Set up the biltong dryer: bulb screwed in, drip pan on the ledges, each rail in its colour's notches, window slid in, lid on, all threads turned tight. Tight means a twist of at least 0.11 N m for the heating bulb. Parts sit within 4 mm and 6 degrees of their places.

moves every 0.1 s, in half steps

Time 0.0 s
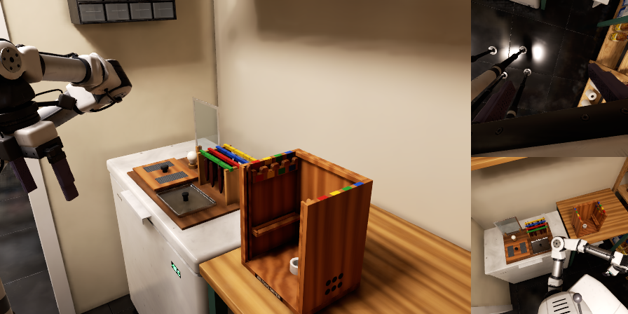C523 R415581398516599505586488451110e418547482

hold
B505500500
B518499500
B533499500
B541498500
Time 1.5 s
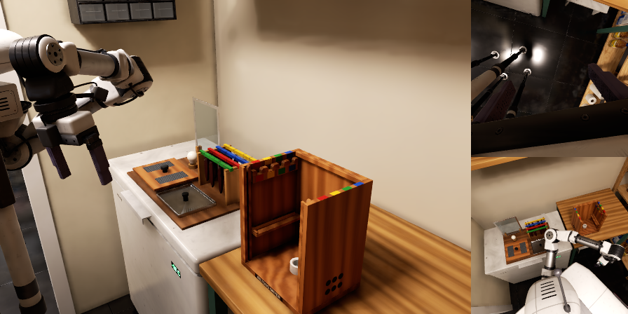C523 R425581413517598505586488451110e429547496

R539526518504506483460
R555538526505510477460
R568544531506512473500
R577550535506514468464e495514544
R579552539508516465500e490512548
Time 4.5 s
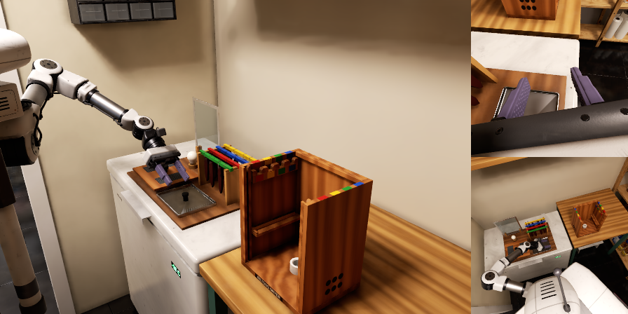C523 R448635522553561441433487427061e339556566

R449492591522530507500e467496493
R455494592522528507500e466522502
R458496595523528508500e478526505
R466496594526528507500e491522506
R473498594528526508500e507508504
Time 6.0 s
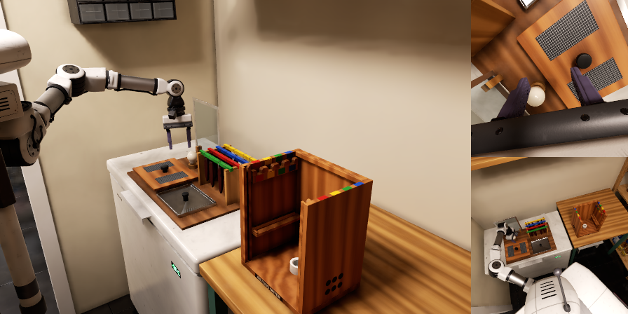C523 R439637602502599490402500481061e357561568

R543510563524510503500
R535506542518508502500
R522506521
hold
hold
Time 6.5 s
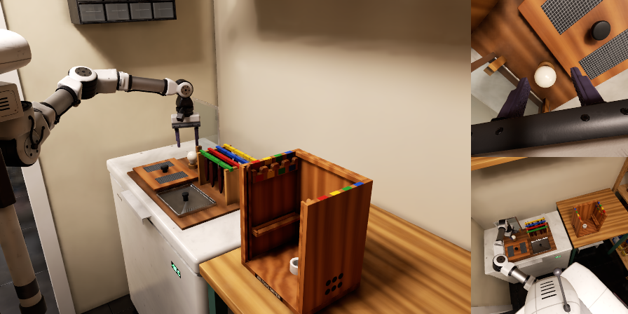C523 R445638610500600500401500486061e367563567

hold
hold
hold
R501500498
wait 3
R504512509
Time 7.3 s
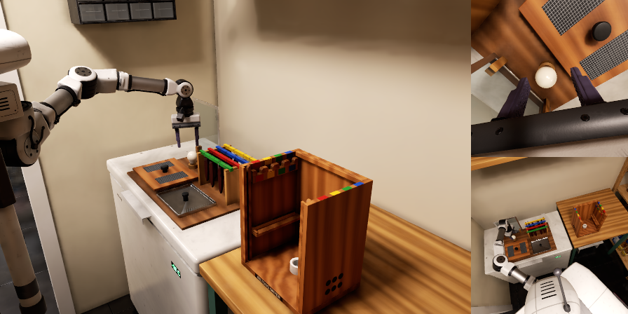C523 R445638610500600500401500486061e367563567

R509528520
R510542528
R512548529
R508546521
R504540512
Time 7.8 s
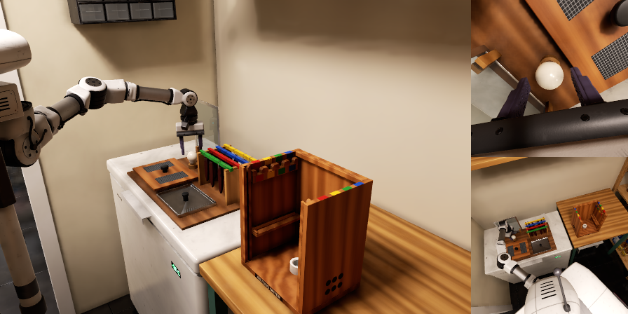C523 R447649616500600500401500486061e373572568

R501536506
R502530501
R501518498
hold
hold
R499498502500500500478
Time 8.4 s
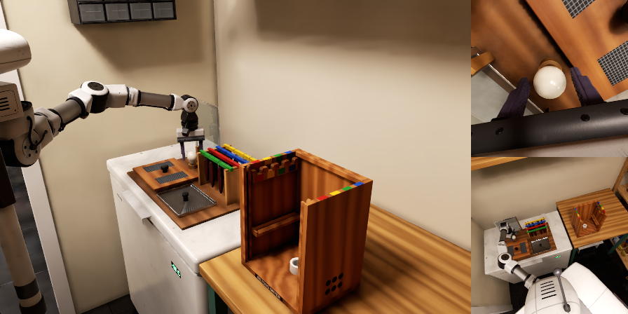C523 R448655616500600500401500486061e374576568

hold
R500500500
hold
hold
hold
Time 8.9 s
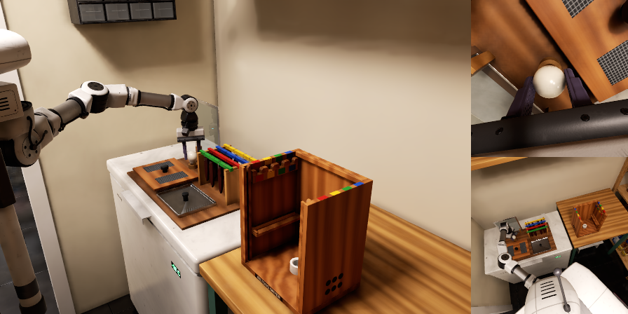C523 R448654617500600500401500486043e374576568

hold
hold
R500486500
R500470500
R500452500
R500436500
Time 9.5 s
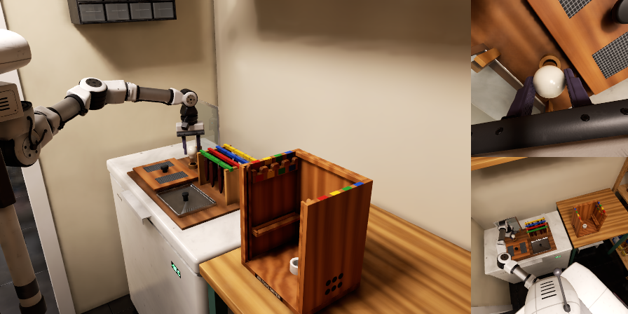C523 R448647617500600500401500486043e373573568

R500418500
R499408502
R500404500
R500406500e508454484
R500416500
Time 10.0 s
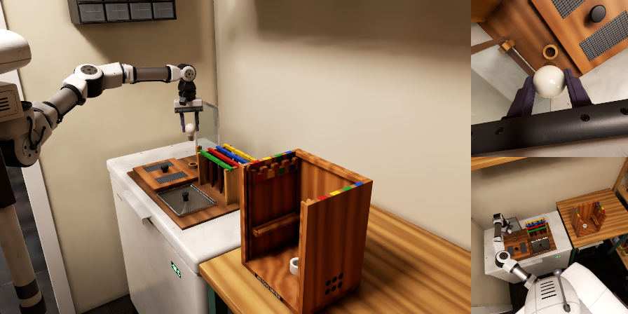C523 R448622617500600500401500486043e374561565

R500432500
R500452500
R500468500
R500484500
hold
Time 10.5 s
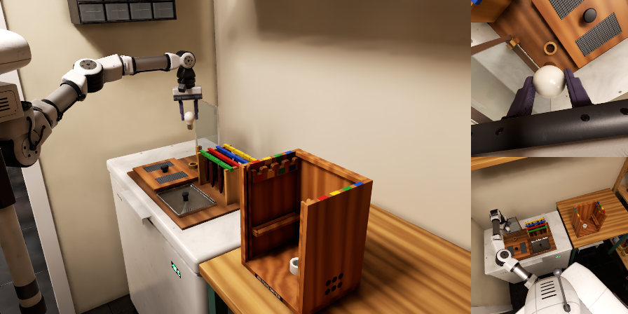C523 R448612616500600500401500485043e375557563

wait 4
R499502502
hold
hold
hold
B499499500
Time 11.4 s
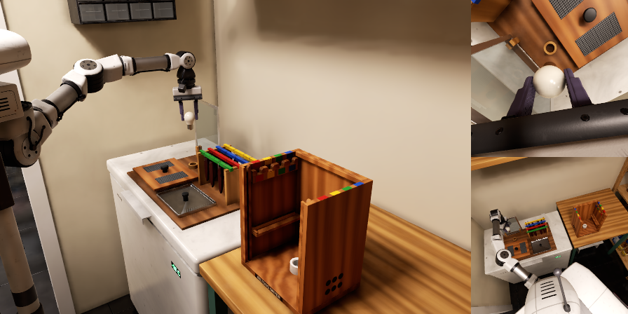C523 R448612617500600500401500485043e375557563

B497496500
B493492500
R499498497 B490488500
R499498497502502501500 B487483500
B484479500
